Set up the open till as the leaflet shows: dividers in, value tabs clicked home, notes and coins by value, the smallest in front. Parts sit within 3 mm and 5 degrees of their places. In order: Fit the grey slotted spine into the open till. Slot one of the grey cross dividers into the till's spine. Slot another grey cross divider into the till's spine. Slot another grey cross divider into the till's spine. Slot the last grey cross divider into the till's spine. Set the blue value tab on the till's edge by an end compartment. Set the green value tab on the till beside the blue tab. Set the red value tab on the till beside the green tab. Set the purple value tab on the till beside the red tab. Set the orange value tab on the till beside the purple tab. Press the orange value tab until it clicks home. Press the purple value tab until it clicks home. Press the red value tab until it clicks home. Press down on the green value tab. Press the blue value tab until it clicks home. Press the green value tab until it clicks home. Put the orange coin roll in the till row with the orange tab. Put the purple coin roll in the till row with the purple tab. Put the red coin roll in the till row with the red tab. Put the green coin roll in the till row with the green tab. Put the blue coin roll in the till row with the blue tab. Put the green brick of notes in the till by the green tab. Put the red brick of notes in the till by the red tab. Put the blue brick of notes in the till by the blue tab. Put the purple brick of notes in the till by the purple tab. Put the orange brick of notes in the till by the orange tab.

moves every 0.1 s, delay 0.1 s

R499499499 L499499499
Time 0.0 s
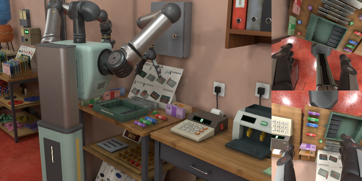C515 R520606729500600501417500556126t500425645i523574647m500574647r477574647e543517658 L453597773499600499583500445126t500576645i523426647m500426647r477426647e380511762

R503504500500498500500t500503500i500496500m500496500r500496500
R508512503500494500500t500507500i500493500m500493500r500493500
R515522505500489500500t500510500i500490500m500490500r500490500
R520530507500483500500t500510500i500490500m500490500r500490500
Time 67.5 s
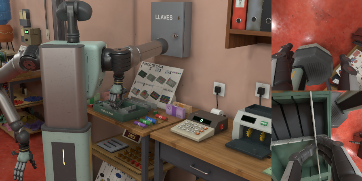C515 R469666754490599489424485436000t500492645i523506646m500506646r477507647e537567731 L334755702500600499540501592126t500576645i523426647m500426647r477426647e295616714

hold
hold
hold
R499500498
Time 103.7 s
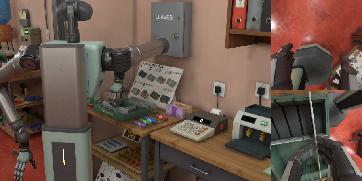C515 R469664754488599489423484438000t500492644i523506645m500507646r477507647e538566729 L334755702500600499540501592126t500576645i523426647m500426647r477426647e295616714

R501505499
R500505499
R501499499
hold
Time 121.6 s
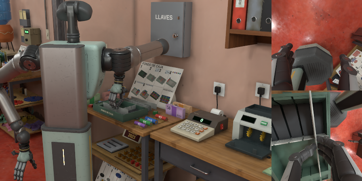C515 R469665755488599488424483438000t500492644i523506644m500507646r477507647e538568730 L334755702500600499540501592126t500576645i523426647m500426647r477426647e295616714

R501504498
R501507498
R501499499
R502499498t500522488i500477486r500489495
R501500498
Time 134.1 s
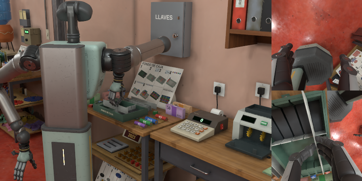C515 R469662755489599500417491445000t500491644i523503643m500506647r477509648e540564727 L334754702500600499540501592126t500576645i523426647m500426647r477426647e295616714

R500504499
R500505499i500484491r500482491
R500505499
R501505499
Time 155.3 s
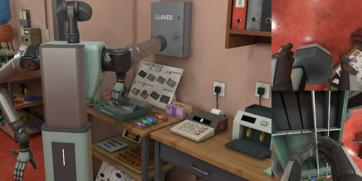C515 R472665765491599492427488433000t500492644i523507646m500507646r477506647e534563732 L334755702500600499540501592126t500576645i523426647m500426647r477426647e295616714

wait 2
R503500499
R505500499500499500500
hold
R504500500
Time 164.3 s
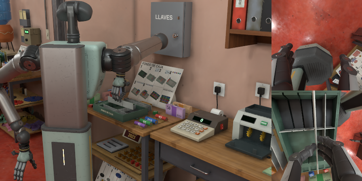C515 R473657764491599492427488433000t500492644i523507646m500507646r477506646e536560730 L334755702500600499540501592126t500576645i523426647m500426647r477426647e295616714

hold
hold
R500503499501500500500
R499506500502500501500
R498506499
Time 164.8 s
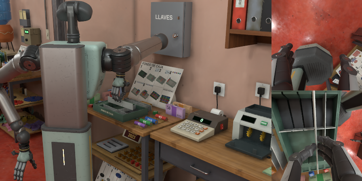C515 R473657764491599492427488433000t500492644i523507646m500507646r477506646e536560730 L334755702500600499540501592126t500576645i523426647m500426647r477426647e295616714

R499504499501500500500i500483491
R501502500
R503501501
hold
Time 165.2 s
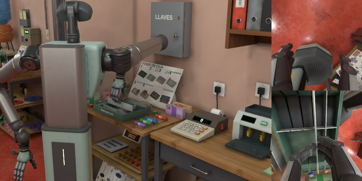C515 R472659765490599494427489433000t500492644i523507646m500507646r477506646e536561730 L334755702500600499540501592126t500576645i523426647m500426647r477426647e295616714

R502500499
R501500497
R499501496
R497500497
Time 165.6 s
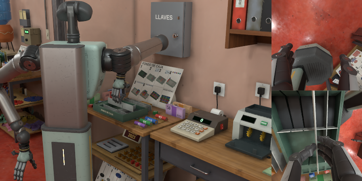C515 R473660764490599494427489433000t500492644i523507646m500507646r477506646e536562730 L334755702500600499540501592126t500576645i523426647m500426647r477426647e295616714

R497500498
R499500500
R501500501
R503501502
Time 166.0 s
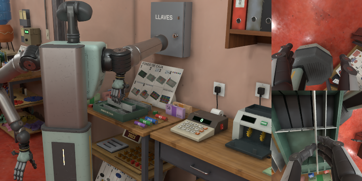C515 R472660764490599494427489433000t500492644i523507646m500507646r477505646e536562730 L334755702500600499540501592126t500576645i523426647m500426647r477426647e295616714

R504501501
R503501499
R501500497
R500500497
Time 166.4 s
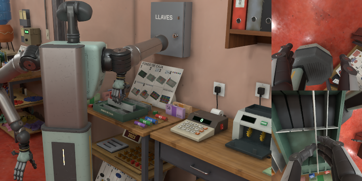C515 R473661765490599494427489433000t500492644i523507646m500507646r477506646e536562730 L334755702500600499540501592126t500576645i523426647m500426647r477426647e295616714

R499500499
hold
hold
hold
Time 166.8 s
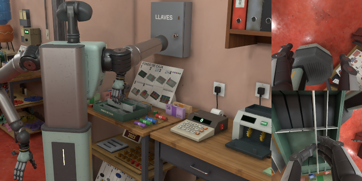C515 R472661765490599494427489433000t500492644i523507646m500507646r477506646e536562730 L334755702500600499540501592126t500576645i523426647m500426647r477426647e295616714

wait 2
R500501499
R500503499
R501504498
R501505498
R501505499
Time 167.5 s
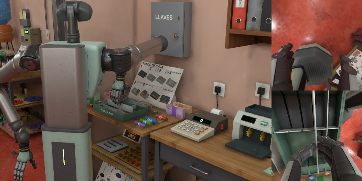C515 R472662765490599494427489433000t500492644i523507646m500507646r477506646e536563731 L334755702500600499540501592126t500576645i523426647m500426647r477426647e295616714

R500505499
R500505499e498500502
R501505499
R501505499
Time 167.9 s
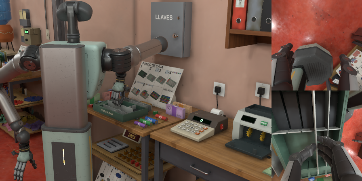C515 R472665765490599494427489433000t500492644i523507646m500507646r477506646e535564731 L334754702500600499540501592126t500576645i523426647m500426647r477426647e295616714

R500505499
R500505499
R501505499
R501505499
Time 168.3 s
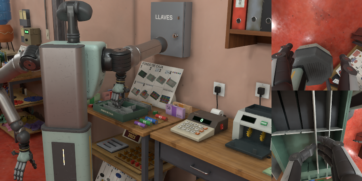C515 R472667765490599494427489433000t500492644i523507646m500507646r477506646e535565732 L334755702500600499540501592126t500576645i523426647m500426647r477426647e295616714

R500505499
R500504498
hold
hold
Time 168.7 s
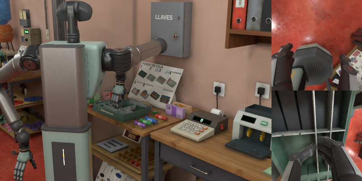C515 R472670765490599494427489433000t500492644i523507646m500507646r477506646e535567732 L334755702500600499540501592126t500576645i523426647m500426647r477426647e295616714

hold
Rt500512495i500491496m500494498r500492497
Rt500501500i500499500m500499500r500499500
Rt500499500i500501500m500501500r500501500
hold
Rt500500499i500501499m500501499r500501499
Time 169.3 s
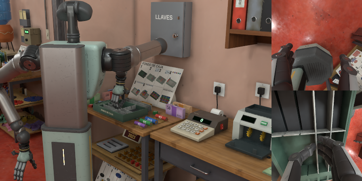C515 R472670764490599494427489433001t500490645i523508647m500508646r477507647e535567732 L334755702500600499540501592126t500576645i523426647m500426647r477426647e295616714

Rt500500499
Rt500498499i500502499m500502499r500502499
Ri500502500m500502500r500502500
Ri500501500m500501500r500501500
Rr500501500
Ri500501501m500501501r500502501
hold
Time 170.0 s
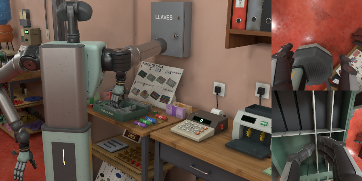C515 R472670764490599494427489433005t500488644i523510646m500510645r477509646e535567732 L334755702500600499540501592126t500576645i523426647m500426647r477426647e295616714

Rt500500501m500501501
R501495500r500501500
R502486500
R509481505
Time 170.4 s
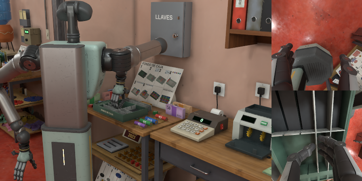C515 R472668765490599494427489433006t500487645i523512647m500511646r477511647e535566732 L334755702500600499540501592126t500576645i523426647m500426647r477426647e295616714

R520482515
R532486525500500499500t500499500
R540490531501501498500
R543492534501501498500e500492498
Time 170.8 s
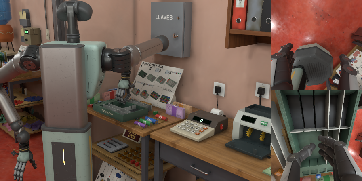C515 R483661773491599494427490433006t500487645i523512647m500511646r477511647e537562729 L334755702500600499540501592126t500576645i523426647m500426647r477426647e295616714

R544494534501501498500e496494502
R542495533501501498500e494496504
R537499528
R526503520501500498500
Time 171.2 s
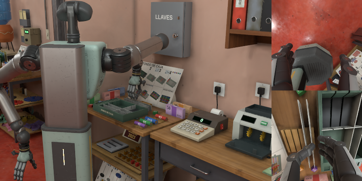C515 R499659786493600495426492434007t500487645i523512647m500511646r477511647e537560729 L334754702500600499540501592126t500576645i523426647m500426647r477426647e295616714

R514507510
R505507502
R501503500
hold
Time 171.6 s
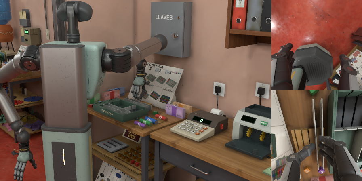C515 R507662792495600495426493434007t500486645i523512647m500511646r477511647e535561731 L334755702500600499540501592126t500576645i523426647m500426647r477426647e295616714

hold
hold
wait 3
R500507498500501500500
R500514498501502501500
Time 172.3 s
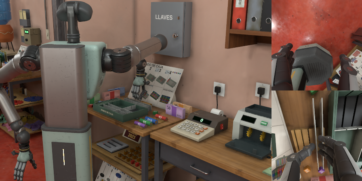C515 R507662792495600496425493434007t500486645i523512647m500511646r477511647e535561731 L334755702500600499540501592126t500576645i523426647m500426647r477426647e295616714

R501516498
R501513498500501500500
R500507499
hold
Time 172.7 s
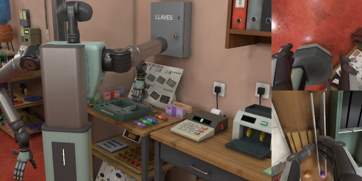C515 R507668792494600496424493435006t500486645i523510646m500511646r477511647e535565731 L334754702500600499540501592126t500576645i523426647m500426647r477426647e295616714

Rr500501500
Rm500502501
Rt500502500i500500501m500500501r500499501
R499502499500499500500t500505500i500496501m500496501r500496501
R498502500500498500500t500505500i500496500m500496500r500496500
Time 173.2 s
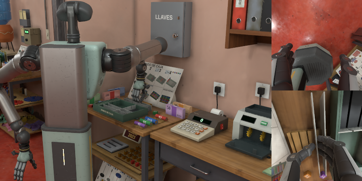C515 R507668792494600496424493435005t500487645i523509647m500510646r477510647e535565732 L334755702500600499540501592126t500576645i523426647m500426647r477426647e295616714

Rt500506500i500495500m500495500r500495500
R500500499t500505498i500497499m500498499r500498499
Rt500515491i500492496m500493496r500493496
R501499498t500524485i500487493m500488493r500487493
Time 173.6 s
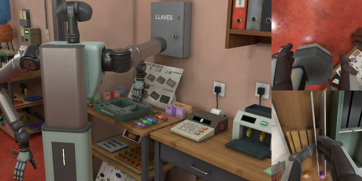C515 R506669792495600496425493434000t500490646i523507647m500507647r477507647e534565732 L334755702500600499540501592126t500576645i523426647m500426647r477426647e295616714

R501493498500501500500t500526483i500486492m500486493r500486493
R501485498500500500500t500525485i500486493
R500474497500491500500
R498468496500479500500
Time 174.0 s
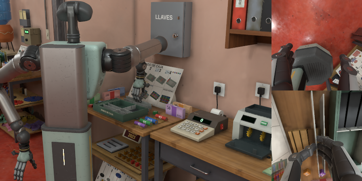C515 R507666792495600496425493434000t500492644i523506646m500506646r477506646e535564731 L334754702500600499540501592126t500576645i523426647m500426647r477426647e295616714

R494471494500466501500
R490477491499455501500e488475502
R488484489499451500500
R488489489499450500500
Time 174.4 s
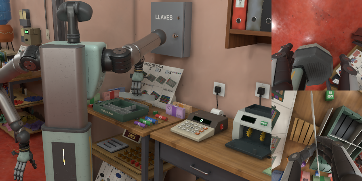C515 R503653789497600493473493404000t500492644i523506646m500506646r477506646e533554730 L334754702500600499540501592126t500576645i523426647m500426647r477426647e295616714

R488494489498450500500
R487495488499450500500
R485496487499450500500e493492502
R484497486499451500500
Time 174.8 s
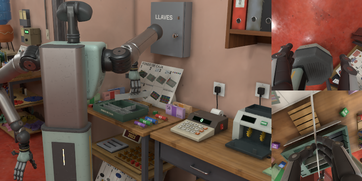C515 R497650785504600492547491412000t500492644i523506646m500506646r477506646e528547731 L334755702500600499540501592126t500576645i523426647m500426647r477426647e295616714

R484499485499451500500
R484499484500450500500e496495500
R484500485500450499500e498497500
R484501485500450499500
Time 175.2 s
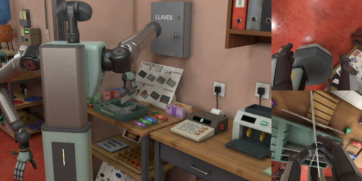C515 R490650779510599497595489469000t500492644i523506646m500506646r477506646e526543731 L334755702500600499540501592126t500576645i523426647m500426647r477426647e295616714

R485501486500450500500e501500499
R486502486500452500500e505503498
R486506486500458500500
R486510486500466500500
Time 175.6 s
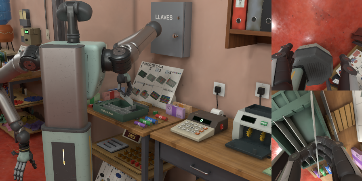C515 R483651773511599505590488541000t500492644i523506646m500506646r477506646e526543731 L334755702500600499540501592126t500576645i523426647m500426647r477426647e295616714

R490512490500478500500
R496511495500489500500
R500506498500496500500
R501501499
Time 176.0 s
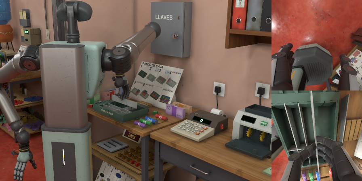C515 R479656770510599508574487566000t500492644i523506646m500506646r477506646e525544732 L334755702500600499540501592126t500576645i523426647m500426647r477426647e295616714

hold
hold
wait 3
R501503499501500500500
R501506499502500500500
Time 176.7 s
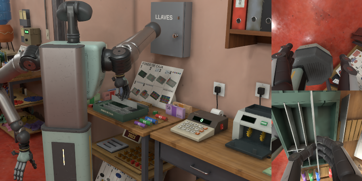C515 R479657770510599508575487565000t500492644i523506646m500506646r477506646e525544732 L334755702500600499540501592126t500576645i523426647m500426647r477426647e295616714

R501506498502500500500
R500504498
R501502500
R502501502
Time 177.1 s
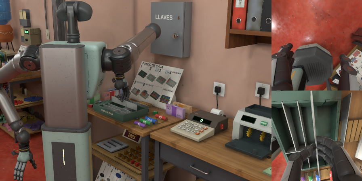C515 R479659770510599510574486565000t500492644i523506646m500506646r477506646e525546733 L334755702500600499540501592126t500576645i523426647m500426647r477426647e295616714

R503501501
R503501498
R501500497
R499500496
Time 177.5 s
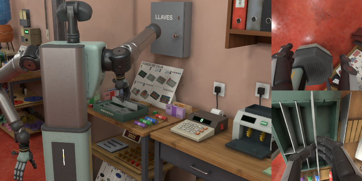C515 R480660771510599510575486565000t500492644i523506646m500506646r477506646e526546733 L334755702500600499540501592126t500576645i523426647m500426647r477426647e295616714

R497500497
R497500498
R499501500
R501501501
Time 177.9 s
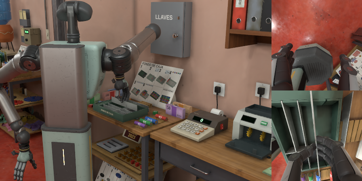C515 R479660770510599510574486565000t500492644i523506646m500506646r477506646e525546733 L334755702500600499540501592126t500576645i523426647m500426647r477426647e295616714

R502501503
R503501503
R502500501
R500501499
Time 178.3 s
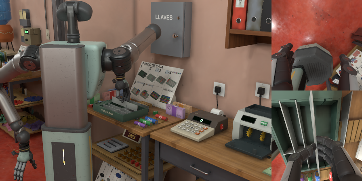C515 R480660770510599510574486565000t500492644i523506646m500506646r477506646e526547733 L334755702500600499540501592126t500576645i523426647m500426647r477426647e295616714

R499501498
R499501499
hold
R499500500
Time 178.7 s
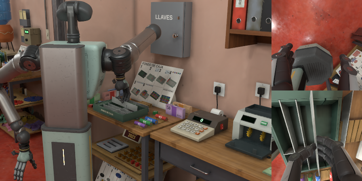C515 R480661770510599510575486565000t500492644i523506646m500506646r477506646e526547733 L334755702500600499540501592126t500576645i523426647m500426647r477426647e295616714

hold
hold
hold
R499496500
R499491499
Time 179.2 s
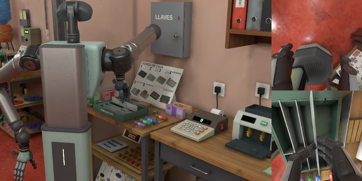C515 R480661770510599510575486565000t500492644i523506646m500506646r477506646e526547733 L334754702500600499540501592126t500576645i523426647m500426647r477426647e295616714

R500489499
R501489498i500485493r500485493
hold
R501497499
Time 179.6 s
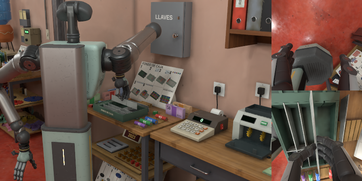C515 R479656770510599511574486565000t500492644i523506646m500506646r477506646e526545732 L334755702500600499540501592126t500576645i523426647m500426647r477426647e295616714

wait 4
Rt500523486
hold
hold
R501504499502501497500
R500507498504501495500
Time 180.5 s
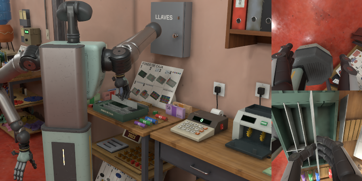C515 R479656770510599510574486565000t500492644i523506646m500506646r477506646e526544732 L334755702500600499540501592126t500576645i523426647m500426647r477426647e295616714

R499507498
R499505498
R501502500
R503501502
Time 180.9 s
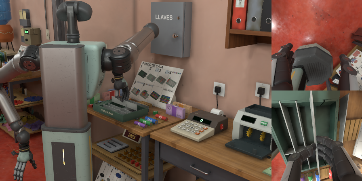C515 R479659770514598513574480564000t500492644i523506646m500506646r477506646e523546734 L334755702500600499540501592126t500576645i523426647m500426647r477426647e295616714

R504500500
R503500498
R500500497e503507501
R498501496e503510502
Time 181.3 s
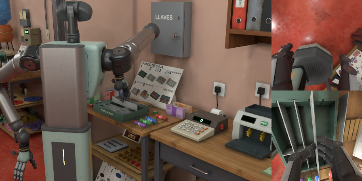C515 R480660770514598513574480564000t500492644i523506646m500506646r477506646e524546734 L334755702500600499540501592126t500576645i523426647m500426647r477426647e295616714

R498501497e501507502
R498500498
R499500500
R500500501
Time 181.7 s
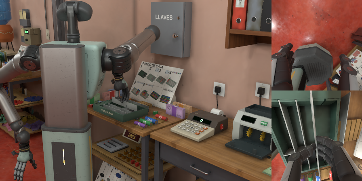C515 R479660770514598514574480564000t500492644i523506646m500506646r477506646e524549734 L334755702500600499540501592126t500576645i523426647m500426647r477426647e295616714

R502500502
R504500502
R503500500
R501501498
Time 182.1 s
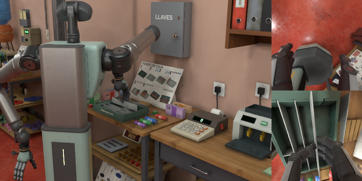C515 R480660770514598513574480564000t500492644i523506646m500506646r477506646e525549734 L334755702500600499540501592126t500576645i523426647m500426647r477426647e295616714

R500501497
R500500498
hold
hold
